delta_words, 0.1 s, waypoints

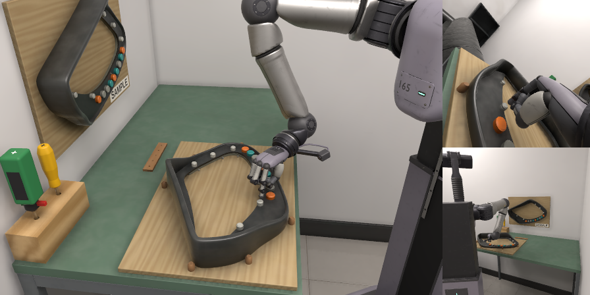R 84 527 722, -29 88 -38, -67 -47 -57, 0, tips 18 38 68, 15 40 104, 5 37 62, -8 34 56. Base. Camera 583, -1 49 87, 100 1 0

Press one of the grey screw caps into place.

R right 0 tipaway 0t500499499i500500500m500499500r500499500 B501500500
